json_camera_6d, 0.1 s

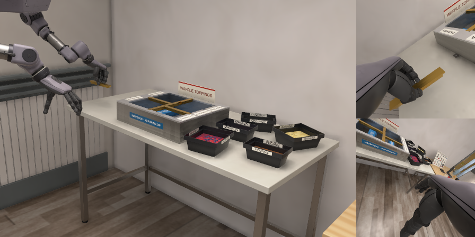R -424 -28 1351, -4 95 31, 99 -1 16, 96, tips 15 -12 123, 26 105 124, 5 106 125, -16 106 122, -40 102 103. L -436 -204 2086, 2 97 25, -70 20 -68, 14, tips 15 -31 124, 22 -60 125, 5 -60 125, -12 -59 122, -30 -55 109. Base. Camera 1427, 4 -95 -31
{"right": {"position": [-0.424, -0.028, 1.351], "rotation": [-0.156, -0.313, 0.937, 0.987, -0.011, 0.161], "gripper": 0.096, "thumb": [0.015, -0.012, 0.123], "index": [0.026, 0.105, 0.124], "middle": [0.005, 0.106, 0.125], "ring": [-0.016, 0.106, 0.122], "little": [-0.040, 0.102, 0.103]}, "left": {"position": [-0.436, -0.204, 2.086], "rotation": [0.709, 0.163, -0.686, -0.705, 0.196, -0.682], "gripper": 0.014, "thumb": [0.015, -0.031, 0.124], "index": [0.022, -0.060, 0.125], "middle": [0.005, -0.060, 0.125], "ring": [-0.012, -0.059, 0.122], "little": [-0.030, -0.055, 0.109]}, "base": [0.000, 0.000, 0.000]}

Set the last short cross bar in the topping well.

{"right": {"position": [-0.422, -0.029, 1.350], "rotation": [-0.156, -0.313, 0.937, 0.987, -0.012, 0.161], "gripper": 0.096, "thumb": [0.015, -0.012, 0.123], "index": [0.026, 0.105, 0.124], "middle": [0.005, 0.106, 0.125], "ring": [-0.016, 0.106, 0.122], "little": [-0.040, 0.102, 0.103]}, "left": {"position": [-0.434, -0.204, 2.086], "rotation": [0.709, 0.162, -0.686, -0.705, 0.196, -0.682], "gripper": 0.000, "thumb": [0.018, -0.064, 0.110], "index": [0.020, -0.042, 0.117], "middle": [0.005, -0.050, 0.121], "ring": [-0.012, -0.053, 0.120], "little": [-0.030, -0.055, 0.109]}, "base": [0.025, -0.004, -0.007]}
